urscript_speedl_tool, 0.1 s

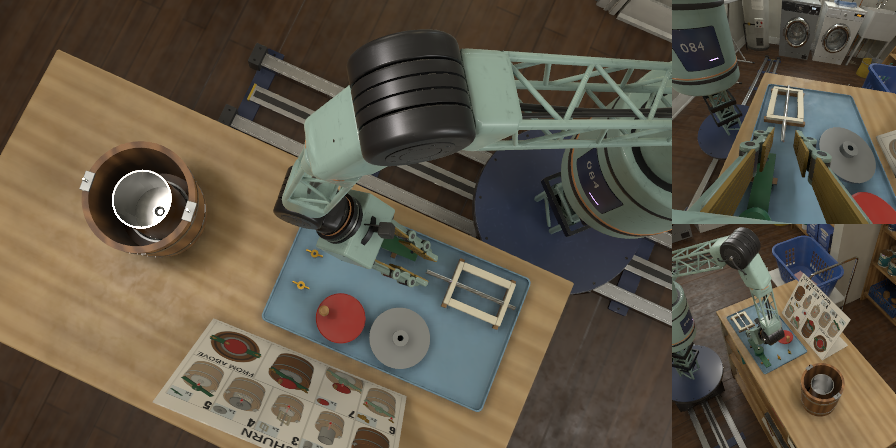R 176 1437 122, 65 71 -28, -39 0 -92, 40. Base. Camera 1506, 1 99 14, 100 -1 0

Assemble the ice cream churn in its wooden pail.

speedl(in_tool([-0.005, -0.006, 0.116, 0.01, 0.04, 0.01]), a=5)
rq_move(197)
set_base([0.000, 0.000, 0.00])
